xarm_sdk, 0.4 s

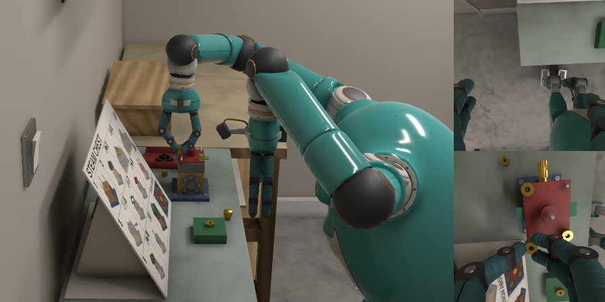R 502 -117 137, 0 -1 -100, -100 -7 0, 5, tips 0 -12 145, 12 10 146, -12 10 146. L 316 310 220, 0 -1 -100, 0 -100 1, 126, tips 0 75 145, 12 -74 147, -12 -74 147. Camera 350 1574 792, 2 -93 -36, -100 -4 4
right.set_servo_cartesian([501.6, -116.6, 137.3, 180.0, -0.3, -86.1])
right.set_gripper_position(36)
right.move_thumb(0.0, -12.3, 144.8)
right.move_index(11.5, 10.5, 146.3)
right.move_middle(-11.5, 9.7, 146.4)
left.set_servo_cartesian([316.0, 309.6, 219.9, 179.6, -0.1, 0.1])
left.set_gripper_position(850)
left.move_thumb(0.0, 75.1, 145.4)
left.move_index(11.5, -74.0, 146.6)
left.move_middle(-11.5, -74.0, 146.6)

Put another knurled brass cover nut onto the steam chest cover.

right.set_servo_cartesian([500.6, -121.0, 125.1, 179.3, -0.1, -86.1])
right.set_gripper_position(0)
right.move_thumb(0.0, -4.6, 141.6)
right.move_index(11.5, 4.6, 144.1)
right.move_middle(-11.5, 4.3, 144.0)
left.set_servo_cartesian([316.0, 309.4, 219.9, 179.6, -0.1, 0.0])
